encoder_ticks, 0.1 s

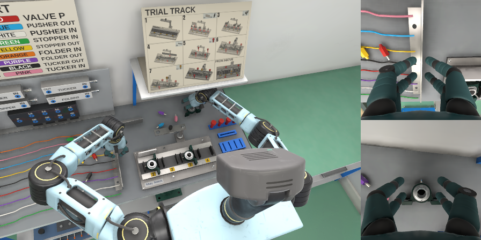R joints 57 23 -62 58 -132 64 -66, 660 -191 50, 38 4 -92, 12 -99 1, 64, tips 18 -40 131, 19 40 131, -19 40 131, -19 -40 131. L joints 86 49 -110 97 -96 67 -42, 475 232 63, 0 0 -100, -3 -100 0, 16, tips 19 16 131, 19 -16 131, -19 -16 131, -19 16 131. Torso joints 791. Base. Camera -2 256 1107, 46 -29 -84, -30 -94 15
2696,2315,1345,2707,549,2773,1295,64,18,-40,131,19,40,131,-19,40,131,-19,-40,131,3027,2606,792,3151,957,2810,1567,16,19,16,131,19,-16,131,-19,-16,131,-19,16,131,791,0,0,2048

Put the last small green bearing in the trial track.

2692,2320,1347,2712,550,2768,1296,63,18,-40,131,19,40,131,-19,40,131,-19,-40,131,3027,2607,792,3151,957,2810,1567,16,19,16,131,19,-16,131,-19,-16,131,-19,16,131,791,0,0,2048
